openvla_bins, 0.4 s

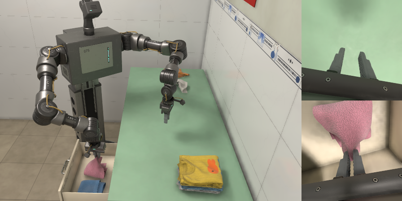R -319 330 1565, -3 69 72, -99 -10 6, 8. L 97 115 1589, -3 85 53, -33 50 -80, 32. Base. Camera 1838, 3 -85 -53

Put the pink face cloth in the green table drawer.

127 127 96 157 131 131 14 128 128 128 128 128 128 75 128 128 128
